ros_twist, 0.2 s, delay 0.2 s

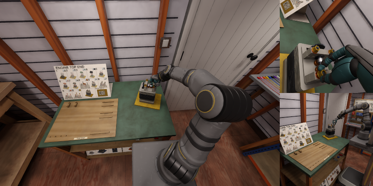R 523 21 229, 1 1 -100, 88 47 1, 0, tips 5 32 104, 21 46 105, 6 38 58. Base. Camera 17 154 746, 65 -4 -76, -6 -100 0

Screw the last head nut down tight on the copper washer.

twist: {linear: {x: 0.000, y: 0.000, z: 0.000}, angular: {x: 0.00, y: 0.00, z: 0.00}}
gripper: {position: 0.000}
thumb: {thumb_x: 0.005, thumb_y: 0.006, thumb_z: -0.004}
index: {index_x: -0.011, index_y: 0.002, index_z: 0.003}
middle: {middle_x: 0.000, middle_y: 0.000, middle_z: 0.000}
cmd_vel: {linear: {x: 0.000, y: 0.000}, angular: {z: 0.00}}
